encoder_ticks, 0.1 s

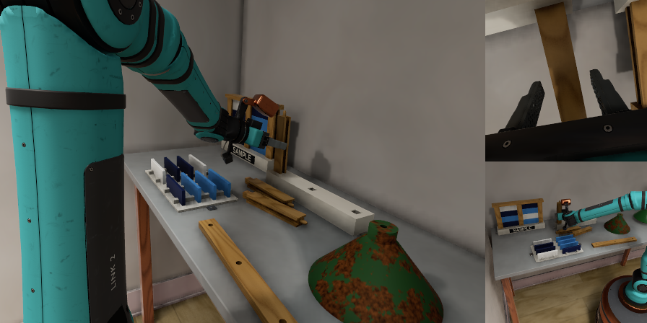R joints -26 0 119 -92 46 112, 749 163 139, 88 -37 -32, 38 92 0, 60. Base. Camera -67 -318 371, 77 57 -30, 60 -80 5
1748,2047,3399,1003,2569,3327,60,0,0,2048

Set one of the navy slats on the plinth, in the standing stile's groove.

1729,2005,3422,1035,2504,3238,60,0,0,2048
